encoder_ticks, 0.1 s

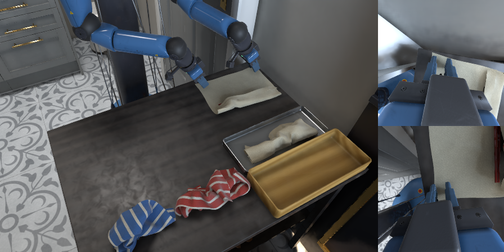R joints -43 -1 90 21 -67 -45, 345 130 19, 6 49 -87, 99 -12 0, 22. L joints 8 -9 98 -30 -82 78, 385 368 18, 5 50 -86, 99 -12 -1, 23. Torso joints 704. Base. Camera 1058 -418 790, -54 36 -76, 56 83 -1
1560,2034,3074,2283,1287,1538,22,2139,1947,3160,1712,1115,2931,23,704,0,0,2048

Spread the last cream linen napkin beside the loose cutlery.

1560,2035,3069,2284,1290,1537,19,2140,1947,3153,1712,1123,2934,20,704,0,0,2048
